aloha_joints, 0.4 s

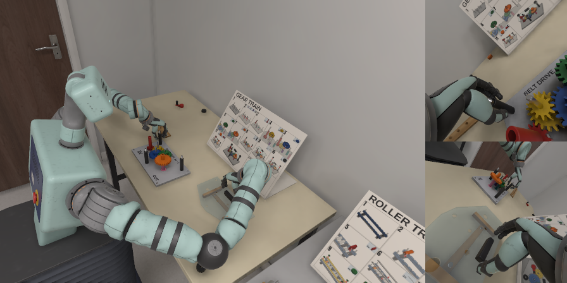R joints 66 62 -28 88 137 -105 -22, 565 -237 49, 0 0 -100, 1 100 0, 64, tips 13 1 105, 18 78 105, 3 78 105. L joints 71 74 -45 139 90 -114 120, 485 207 58, 2 2 -100, -99 -10 -2, 20, tips 12 -23 105, 21 -56 105, 6 -56 106. Torso joints 119. Base. Camera 58 -768 807, 49 65 -59, 82 -56 7
[1.235, 1.300, -0.778, 2.427, 1.573, -1.997, 2.087, 0.25, 0.012, -0.023, 0.105, 0.021, -0.056, 0.105, 0.006, -0.056, 0.106, 1.147, 1.079, -0.493, 1.529, 2.398, -1.832, -0.382, 0.79, 0.013, 0.001, 0.105, 0.018, 0.078, 0.105, 0.003, 0.078, 0.105, 0.119, 0.000, 0.000, 0.000]

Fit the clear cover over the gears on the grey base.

[1.234, 1.300, -0.778, 2.427, 1.572, -1.997, 2.087, 0.26, 0.013, -0.023, 0.105, 0.021, -0.056, 0.105, 0.006, -0.056, 0.106, 1.113, 1.061, -0.489, 1.527, 2.359, -1.807, -0.414, 0.48, 0.013, 0.013, 0.105, 0.018, 0.064, 0.105, 0.003, 0.064, 0.105, 0.119, 0.000, 0.000, 0.000]
